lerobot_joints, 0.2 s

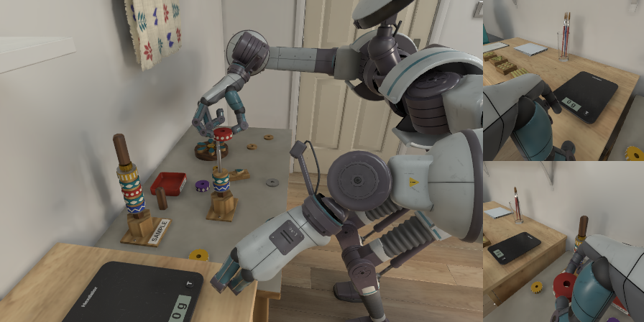R joints 122 25 -76 120 64 -69 90, 605 206 271, -16 47 -87, 95 30 -1, 27, tips 24 26 133, 25 90 135, 9 55 79. L joints 96 114 -69 131 60 -44 96, 544 556 184, 37 -33 -87, -66 -75 1, 36, tips 23 -19 141, 23 -97 143, 8 -54 93. Torso joints 334. Camera 516 908 605, 5 -86 -50, -100 -5 -2
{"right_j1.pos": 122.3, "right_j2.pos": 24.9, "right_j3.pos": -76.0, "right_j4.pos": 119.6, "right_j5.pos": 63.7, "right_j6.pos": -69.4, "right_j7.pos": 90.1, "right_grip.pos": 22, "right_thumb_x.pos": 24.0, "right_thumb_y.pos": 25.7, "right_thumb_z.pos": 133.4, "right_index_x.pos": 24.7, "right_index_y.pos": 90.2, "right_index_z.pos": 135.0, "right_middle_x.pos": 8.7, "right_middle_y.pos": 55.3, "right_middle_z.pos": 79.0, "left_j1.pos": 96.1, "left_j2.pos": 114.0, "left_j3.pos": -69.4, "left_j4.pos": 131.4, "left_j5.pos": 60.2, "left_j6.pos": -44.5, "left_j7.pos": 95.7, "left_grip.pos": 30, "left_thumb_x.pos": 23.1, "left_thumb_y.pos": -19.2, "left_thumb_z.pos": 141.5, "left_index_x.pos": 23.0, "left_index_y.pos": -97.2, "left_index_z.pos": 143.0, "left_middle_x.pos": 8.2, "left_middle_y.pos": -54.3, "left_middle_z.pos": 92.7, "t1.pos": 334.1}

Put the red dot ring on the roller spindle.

{"right_j1.pos": 122.2, "right_j2.pos": 27.9, "right_j3.pos": -76.0, "right_j4.pos": 119.0, "right_j5.pos": 65.8, "right_j6.pos": -67.1, "right_j7.pos": 85.9, "right_grip.pos": 10, "right_thumb_x.pos": 24.6, "right_thumb_y.pos": 33.5, "right_thumb_z.pos": 131.4, "right_index_x.pos": 25.8, "right_index_y.pos": 82.0, "right_index_z.pos": 132.4, "right_middle_x.pos": 8.7, "right_middle_y.pos": 54.8, "right_middle_z.pos": 79.6, "left_j1.pos": 96.1, "left_j2.pos": 114.1, "left_j3.pos": -69.4, "left_j4.pos": 131.4, "left_j5.pos": 60.3, "left_j6.pos": -44.4, "left_j7.pos": 95.5, "left_grip.pos": 30, "left_thumb_x.pos": 23.2, "left_thumb_y.pos": -19.1, "left_thumb_z.pos": 141.5, "left_index_x.pos": 23.0, "left_index_y.pos": -97.9, "left_index_z.pos": 143.8, "left_middle_x.pos": 8.3, "left_middle_y.pos": -54.8, "left_middle_z.pos": 92.9, "t1.pos": 333.7}
